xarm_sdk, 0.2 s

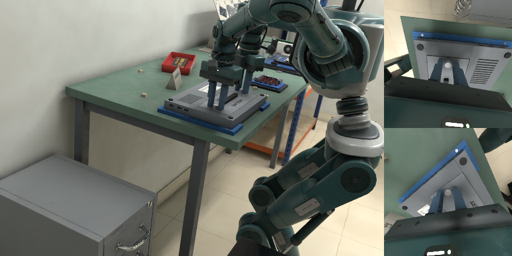R 294 56 53, 0 1 -100, -81 59 0, 24. L 333 260 53, 0 -1 -100, 95 -32 0, 25. Base. Camera 115 1403 461, 22 -89 -39, -95 -29 12
right.set_servo_cartesian([294.2, 55.7, 53.4, 179.9, 0.4, -126.0])
right.set_gripper_position(188)
left.set_servo_cartesian([332.8, 260.5, 53.4, -179.9, 0.6, 71.4])
left.set_gripper_position(189)
base.move(0.0, 0.0, 0.0)

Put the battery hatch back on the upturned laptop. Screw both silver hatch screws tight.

right.set_servo_cartesian([294.1, 56.0, 53.3, 180.6, 0.4, -98.0])
left.set_servo_cartesian([332.8, 260.4, 54.4, -179.7, 0.2, 99.4])
base.move(0.0, 0.2, 0.0)
